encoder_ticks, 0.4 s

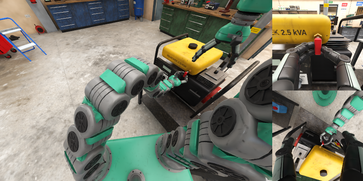R joints 32 -1 0 19 0 36 -93, 352 -401 617, 0 0 -100, 48 87 0, 126, tips 0 -75 146, 12 74 147, -12 74 147. L joints -49 14 0 30 -13 -24 92, 513 -444 378, 46 -89 0, -89 -46 -5, 11, tips 0 15 144, 12 -14 146, -12 -13 146. Camera 25 -9 865, 61 -7 -79, -11 -99 0
2410,2035,2048,2260,2049,2461,992,126,0,-75,146,12,74,147,-12,74,147,1487,2207,2042,2391,1898,1771,3095,11,0,15,144,12,-14,146,-12,-13,146

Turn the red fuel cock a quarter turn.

2410,2035,2048,2260,2049,2461,992,126,0,-75,146,12,74,147,-12,74,147,1489,2206,2041,2392,1897,1769,3093,12,0,17,145,12,-15,146,-12,-14,146
